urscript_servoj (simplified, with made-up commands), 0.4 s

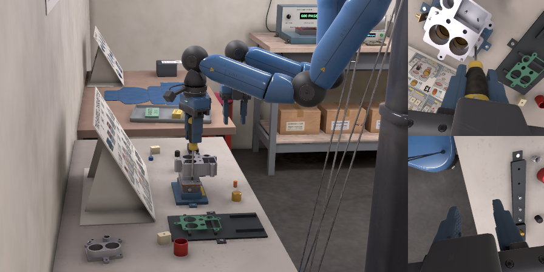R joints 0 -11 121 0 -110 -90, 359 -215 177, 0 0 -100, 100 0 0, 46. L joints -23 21 86 0 -107 -136, 524 30 200, 0 0 -100, -36 93 0, 28. Torso joints 845. Base. Camera 749 1764 746, -14 -94 -30, -99 14 2
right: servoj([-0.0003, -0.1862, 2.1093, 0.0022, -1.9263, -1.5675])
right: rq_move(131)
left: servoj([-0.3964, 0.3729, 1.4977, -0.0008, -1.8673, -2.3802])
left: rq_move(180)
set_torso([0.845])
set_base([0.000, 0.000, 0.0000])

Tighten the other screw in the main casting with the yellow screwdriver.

left: servoj([-0.3959, 0.3731, 1.4936, -0.0010, -1.8638, -2.8609])
left: rq_move(255)
set_base([0.000, 0.000, -0.0001])
